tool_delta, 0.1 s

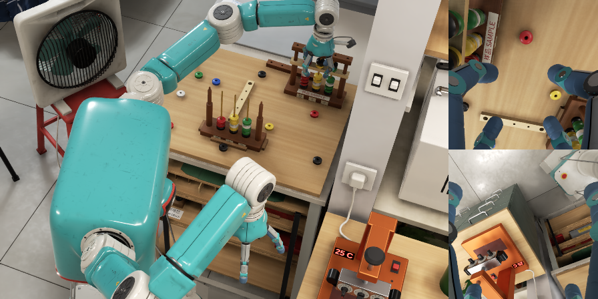R 71 1152 730, 0 100 0, 6 0 100, 126, tips 0 -73 123, 72 0 123, 0 72 123, -72 0 123. L 318 1382 1520, -1 100 0, 63 1 -78, 62, tips 0 37 123, 38 0 124, 0 -38 123, -37 0 124. Base. Camera 2349, 2 76 65, 100 -3 0

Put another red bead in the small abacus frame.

R500500500 L504507546500500500499t500500500i499500500m500501500r500500500 B500500500
